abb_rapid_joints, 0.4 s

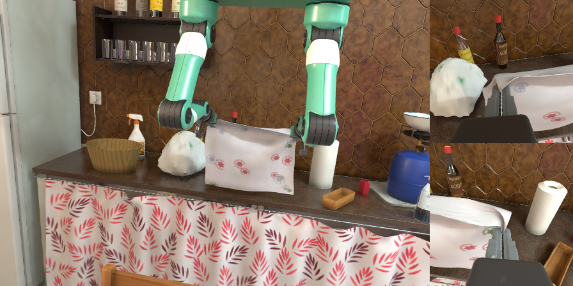R joints -2 -42 133 6 -26 -6, 279 -181 315, 90 7 -42, 7 -100 0, 2. L joints -4 -42 138 0 -31 0, 279 182 337, 91 -6 -42, -7 -100 0, 2. Torso joints 490. Base. Camera -1062 -76 602, 95 17 -25, 19 -98 7
T_ROB_R: MoveAbsJ [-1.6,-41.6,132.6,5.5,-26.3,-6.0], vmax, fine, tool0;
T_ROB_R: g_MoveTo 2.0;
T_ROB_L: MoveAbsJ [-3.6,-42.1,137.9,0.2,-30.6,-0.4], vmax, fine, tool0;
T_ROB_L: g_MoveTo 2.0;
Set_torso [489.7];
Set_base [0.0,0.0,0.0];

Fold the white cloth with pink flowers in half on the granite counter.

T_ROB_R: MoveAbsJ [-1.6,-41.6,132.6,5.4,-26.3,-5.8], vmax, fine, tool0;
T_ROB_R: g_MoveTo 0.6;
T_ROB_L: MoveAbsJ [-3.6,-42.1,137.9,0.2,-30.6,-0.3], vmax, fine, tool0;
T_ROB_L: g_MoveTo 0.3;
